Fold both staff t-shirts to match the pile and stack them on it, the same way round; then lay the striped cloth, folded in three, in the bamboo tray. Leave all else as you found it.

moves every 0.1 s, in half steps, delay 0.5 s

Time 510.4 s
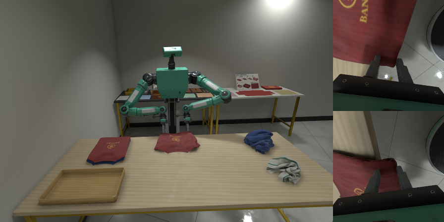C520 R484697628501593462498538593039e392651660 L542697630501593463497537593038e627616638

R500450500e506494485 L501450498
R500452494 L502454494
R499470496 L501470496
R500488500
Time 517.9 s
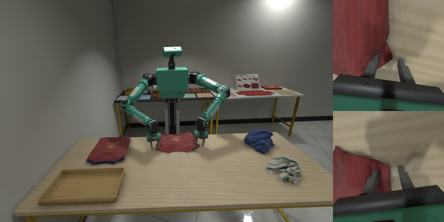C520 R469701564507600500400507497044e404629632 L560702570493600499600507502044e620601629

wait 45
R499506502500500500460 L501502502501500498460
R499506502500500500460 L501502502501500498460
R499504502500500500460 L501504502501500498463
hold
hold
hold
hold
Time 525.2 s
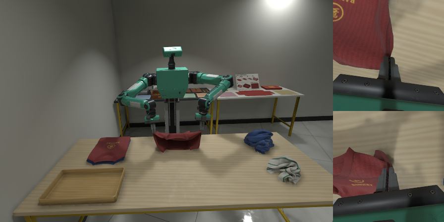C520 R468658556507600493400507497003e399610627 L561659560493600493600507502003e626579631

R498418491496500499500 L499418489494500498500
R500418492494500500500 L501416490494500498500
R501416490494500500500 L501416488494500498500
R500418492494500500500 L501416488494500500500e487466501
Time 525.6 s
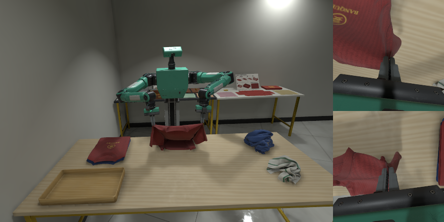C520 R468641554507599490400507497003e399603625 L561642557493599490600507503003e626571632

R500418492 L501418490494500500500e485466500
R500418492496500501500 L501418490494500500500e484466500
R498422491494502498500 L501422490e482472499
R499450496 L499450496498500499500
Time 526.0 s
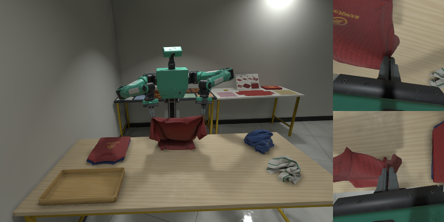C520 R468625552507599486400507497003e400595623 L561625554494599486600507502003e626564633

R500480500498500499500 L500480500498500499500
hold
hold
hold
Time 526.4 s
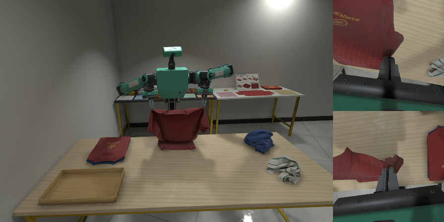C520 R468610549507598483400507497003e403586621 L561610552493598482600507502003e624556634

L499498504
R498498506
R498498506
hold
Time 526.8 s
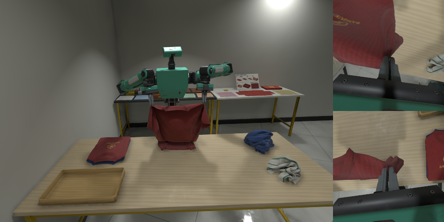C520 R468601548508598480400507497003e404583621 L561602550493598480600507502003e623554634

hold
hold
hold
hold
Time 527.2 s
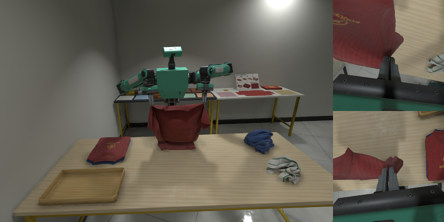C520 R468602548508598480400507497003e403583621 L561602550493598480600507502003e623554634

hold
hold
hold
hold
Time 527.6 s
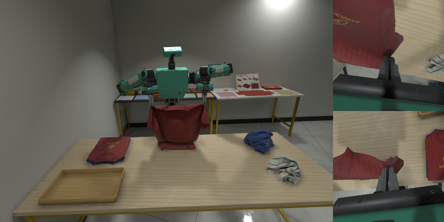C520 R468602548508598480400507497003e403583621 L561602550493598480600507502003e623554634

hold
hold
hold
hold
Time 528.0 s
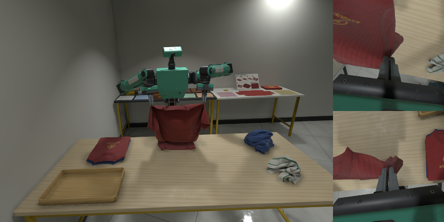C520 R468602548508598480400507497003e403583621 L561602550493598480600507502003e623554634

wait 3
R499496504
R499490504e505494497 L501492504e495496495
R499482502e507484498 L501482504e495486495
R499472502e507474498 L499470502e493474494
R499462504e507464498 L499462504e493466494
R499452504e505454497 L499452504e493458496
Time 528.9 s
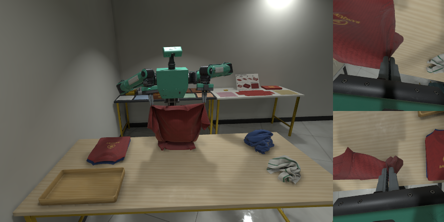C520 R468602548508598480400507497003e403583621 L561602550493598480600507502003e623554634

R499444504e507450496 L501444504e493456496
R499442504e509452496 L501442502e491458495
R501450502e509458496 L499450502e491462494
R501458502e507460496 L499458502e493464494
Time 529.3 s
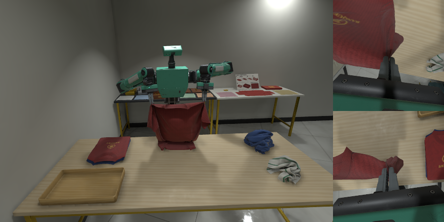C520 R468599548508598481400507497003e403580621 L562599550493598480600507502003e623551634

R499458502e507460498 L499458502e495462495
R499454504e505456497 L501454502e495458495
R499454504e505454497 L501452504e495456495
R501452504e505454497 L501452504e493456496
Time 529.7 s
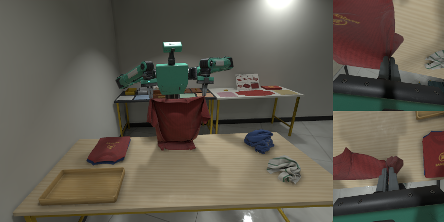C520 R468588548508598480400507497003e403570621 L562588550493598480600507502003e623541635

R499454504e507458496 L499454504e493460496
R499458504e507462498 L499458504e493464494
R499456502e507458498 L499458502e493464494
R501458502e507458498 L501458502e493464494
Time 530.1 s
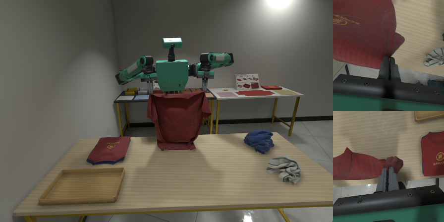C520 R468579548508598481400507497003e404561621 L562579550493598480600507502003e623532634

R501458504e507460498 L501458504e493464494
R501458504e507462496 L501458504e493464494
R499458504e507462498 L499458504e493464494
R499460504e507462498 L499460502e493464494
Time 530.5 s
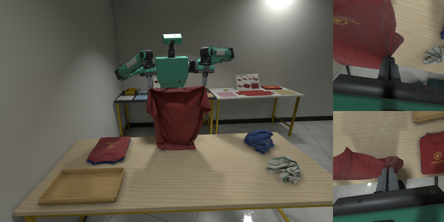C520 R468571549508598480400507497003e403552621 L561571550493598480600507502003e623523635

R499458504e507460498 L499458502e493462494
R499454502e507456496 L501454504e493460494
R499454502e507456496 L501454504e493460494
R501456504e507458498 L501456504e493460494
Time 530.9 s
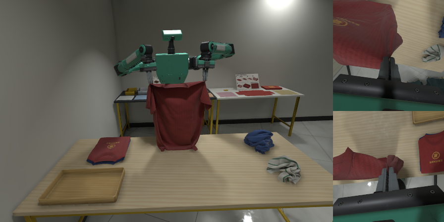C520 R468561548508598480400507497003e403544621 L562562550493598480600507502003e623515635

R501460504e505460497 L499460504e493462494
R499466504e505464497 L499466504e493464494
R499478504e505476497 L499478502e493478494
hold
